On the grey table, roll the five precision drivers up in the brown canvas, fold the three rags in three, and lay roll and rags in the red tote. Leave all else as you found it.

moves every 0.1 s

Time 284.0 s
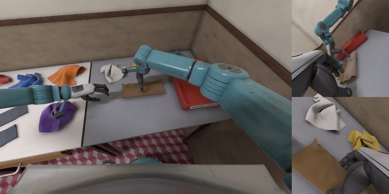C558 R496628348504594466487534593062t515508624i522586626m504585625e557564300 L448620324541588523420547462040t515481624i521426625m504425625e375544262 E500557

R501500498
R500500500501500500500
R500500500
hold
hold
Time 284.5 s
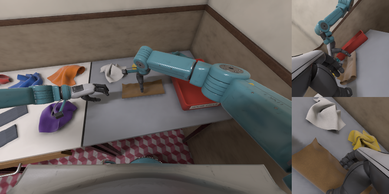C558 R496628347504594467487533594062t515508624i522586626m504585625e558564301 L448620324541588523420547462040t515481624i521426625m504425625e375544262 E500557

hold
hold
R500500495
R501499491499500500500
R502499488
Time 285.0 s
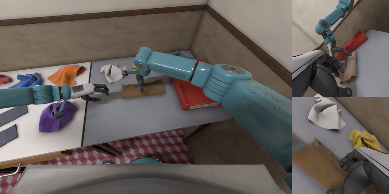C558 R496628345504594467487534593062t515508624i522586626m504585625e560565300 L448620324541588523420547462040t515481624i521426625m504425625e375544262 E500557

R503500488
R502500488
R502500489
R502499490
R502499490
